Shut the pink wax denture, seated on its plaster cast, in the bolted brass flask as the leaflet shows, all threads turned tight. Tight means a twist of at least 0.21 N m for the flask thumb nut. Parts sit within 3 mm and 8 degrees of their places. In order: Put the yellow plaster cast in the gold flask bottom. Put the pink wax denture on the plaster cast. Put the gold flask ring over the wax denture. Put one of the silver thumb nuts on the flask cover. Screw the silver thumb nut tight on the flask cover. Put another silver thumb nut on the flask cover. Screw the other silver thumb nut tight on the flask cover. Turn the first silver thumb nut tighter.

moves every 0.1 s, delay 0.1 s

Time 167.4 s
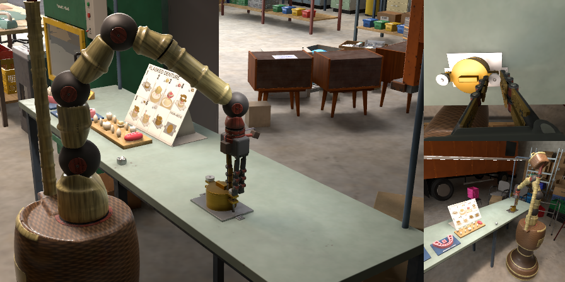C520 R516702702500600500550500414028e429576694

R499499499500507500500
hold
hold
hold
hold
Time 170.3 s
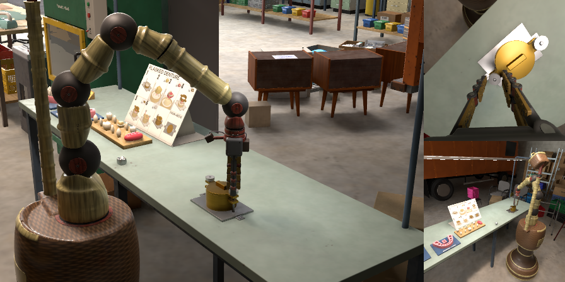C520 R515702702500600500496500600039e429576694

R499499499501441500500
R499499499500441500500
R499499499500441499500
R499498500500441500500
R499498500501441500500
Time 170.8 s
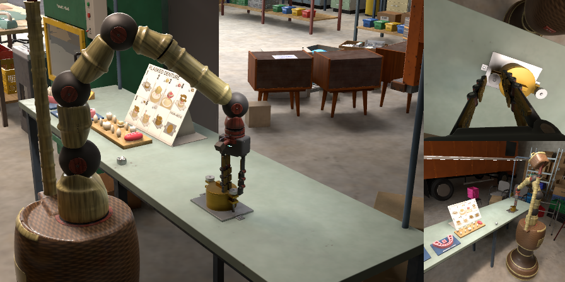C520 R515702702500600500408500540039e429576694

R500498500501441500500
R500499500501441500500
R499499500500441499500
R499499500500441499500
R499498500500441500500
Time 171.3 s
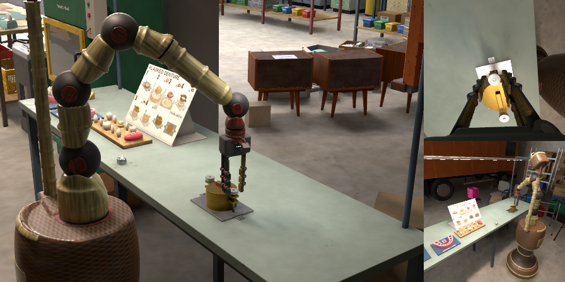C520 R516703702500600500413500451039e429576694

R499498500500441500500
R499499500501445500480
R499499500501461500500
R499498500500480500500
R499498500500496500500
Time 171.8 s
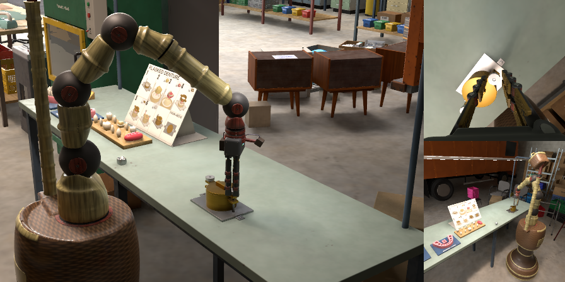C520 R516703702500600500479500402036e430576694

R499498500500507500500
R499498498500527500500
R499498498499545500500
R498498498499557500500
R498498498499559500500
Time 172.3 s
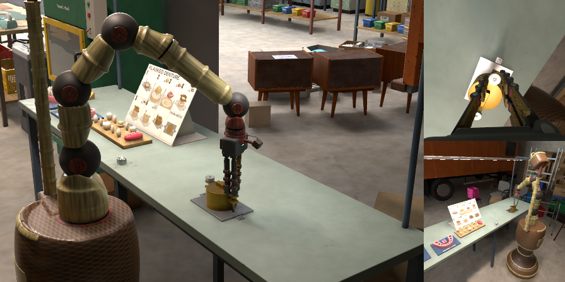C520 R516703702500600501435500424029e429576694

R498498498499559500500
R498498498499559500500
R498498499499560500500
R497498499500560501500
R497498499500559501500
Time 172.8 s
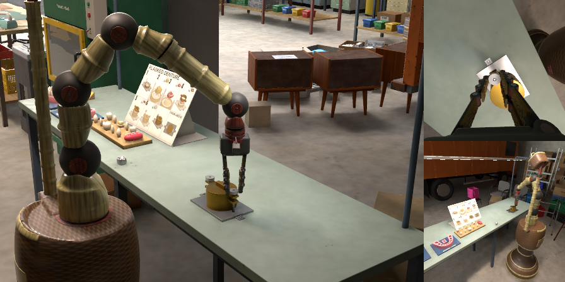C520 R516703702500600500401500515029e429575694

R497498499500559501500
R497498499499559501500
R497498500499559501500
R497498500500559501500
R497498500500560500500
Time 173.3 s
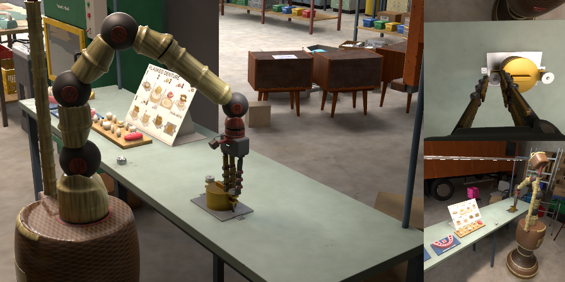C520 R516703702500600500460500591029e429575694

R498498500500560500500
R498498500500559501500
R498498500499559501500
R498498501499559501500
R499498501499559500500
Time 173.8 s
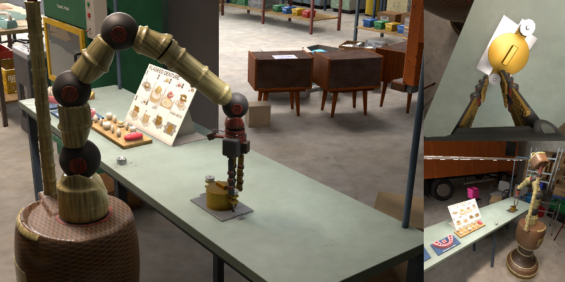C520 R516703702500600500557500582029e429575694

R499498501499558500500
R499498500499558500500
R499498500500559500500
R499498500500559500500
R500498500500559500500
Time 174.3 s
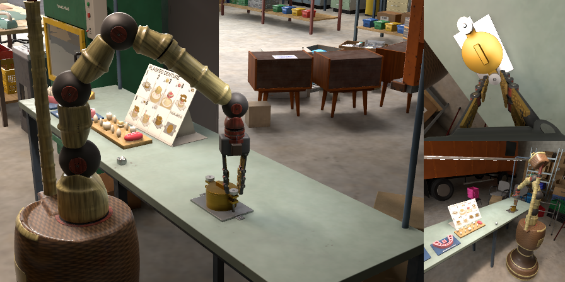C520 R515703702500600500600500506029e429575694

R500498500500558500500
R500498500500558500500
R500498499499558500500
R500498499499556501510
R500498499500539500500
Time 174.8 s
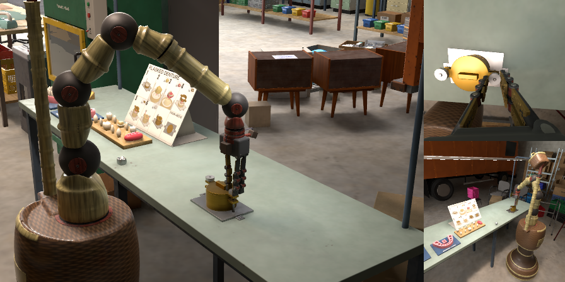C520 R516703702500600500551500414029e430575694

R499498499500521500500
hold
R499499499500502500500
hold
hold
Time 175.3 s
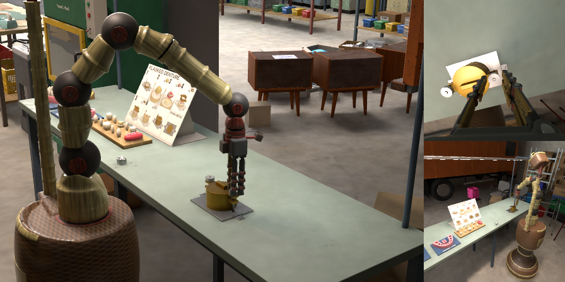C520 R516703702500600500534500406039e430575694

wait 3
R499499500500477500500
R499499500500455500500
R498498500500442500500
R498498500500441500500
R498498500501441500500
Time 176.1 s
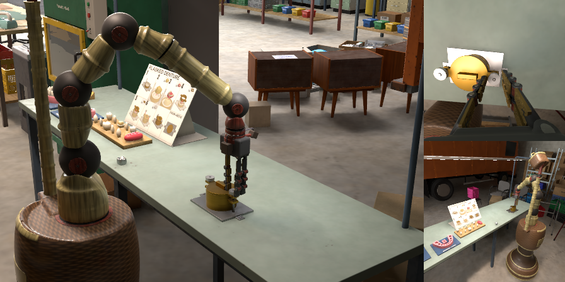C520 R516703702500600500581500441039e430575694

R499499500501441500500
R499498500501441500500
R499498500500441500500
R498498500500441500500
R498499500500441500500
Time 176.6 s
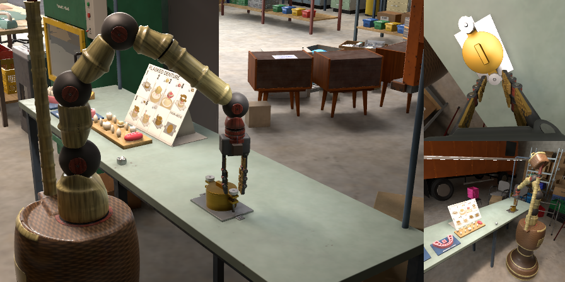C520 R516703702500600500593500538039e430575694

R499499499501441500500
R499498499501441500500
R499498499501441500500
R499498500500441500500
R499499499500441500500
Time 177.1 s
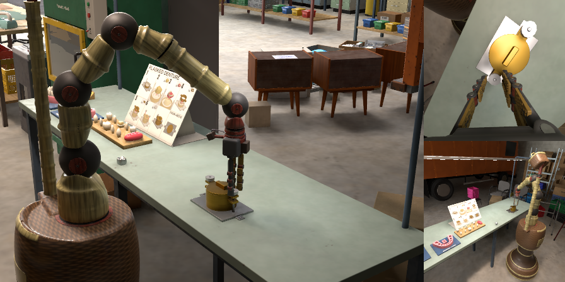C520 R515703702500600501526500596039e429575694

R499499499500441500500
R499499499501441500500
R499498500501441500500
R500498500501441499500
R500498500500441499500
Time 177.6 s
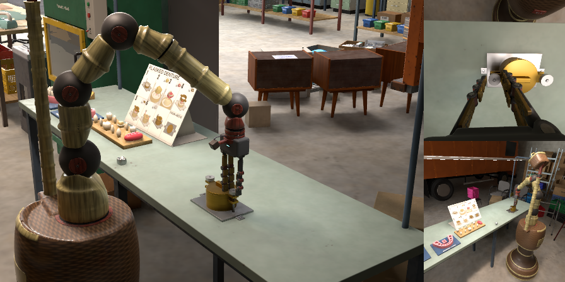C520 R515703702499600500432499573039e430575694

R499499499500441500500
R499499500500441500500
R499499500501441500500
R499498500501441500500
R499498500500441500500
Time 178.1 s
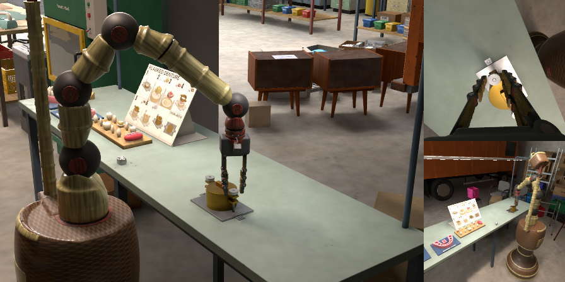C520 R516703702500600500402500480039e430575694

R500498500500441499500
R500499500501441499500
R499499500501445500480
R499499500500461500500
R499498500500480500500
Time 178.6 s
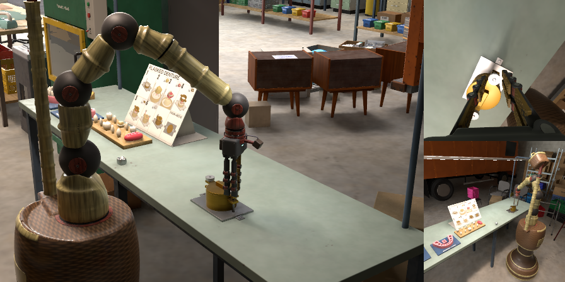C520 R516703702500600501472500404039e430575694

R499498500500496500500
R498498500500507500500
R499499499500527500500
R499499499500545500500
R499499498499556500500
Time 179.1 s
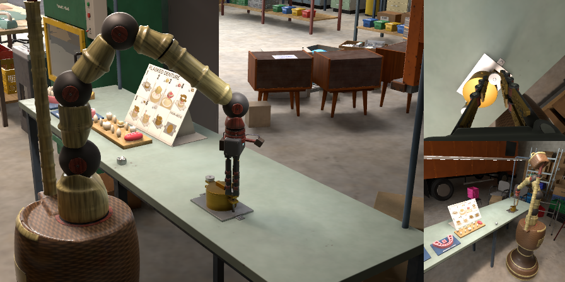C520 R516703702500600501459501409029e430575694

R499499498499559500500
R498499498499559500500
R498499498499559500500
R498499498499559500500
R498499498500559501500
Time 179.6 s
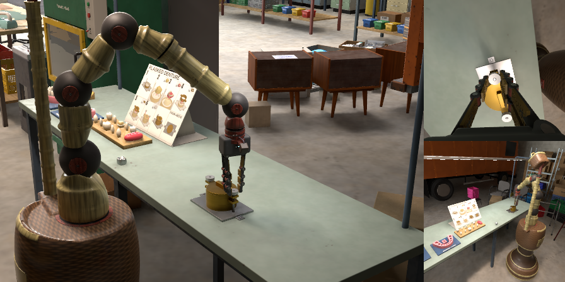C520 R516703702500600500401500485029e429575694

R497499498500559501500
R497499498500559501500
R497499499499559501500
R497499499499559501500
R497499499500559501500
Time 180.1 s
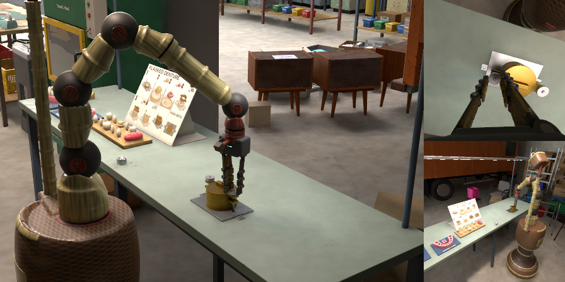C520 R516703702500600500435500576029e429575694

R497499500500559501500
R497499500500559501500
R497499500500559501500
R497499500500559501500
R498498501500559501500
